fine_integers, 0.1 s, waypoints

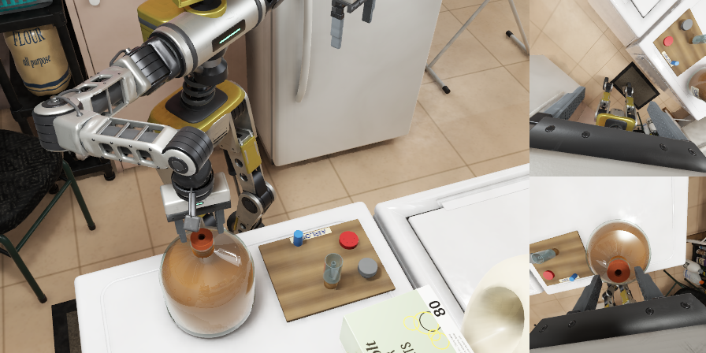R 423 -437 249, 0 0 -100, -57 -82 0, 58. L 395 83 393, 0 0 -100, 0 -100 0, 110. Camera 903 -835 1085, -42 51 -75, 78 63 -1
42260,-43703,24865,-29957,9386,30,5833,39487,8296,39289,-31414,8,-1,11000

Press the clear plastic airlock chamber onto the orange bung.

47325,-38626,26592,-29978,9439,78,5833,39509,8241,39278,-31417,-85,1,11000
